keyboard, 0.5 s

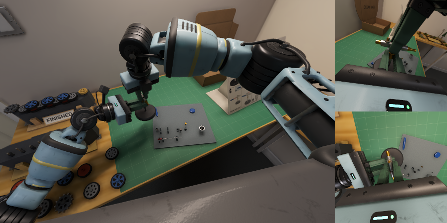R -96 338 354, -11 98 16, 84 0 55, 13. L -97 372 354, 81 21 54, 55 -1 -83, 13. Base. Head -11 50. Camera 1344, 0 77 64, 100 0 0

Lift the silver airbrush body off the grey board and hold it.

R> f2 z21 L> x13
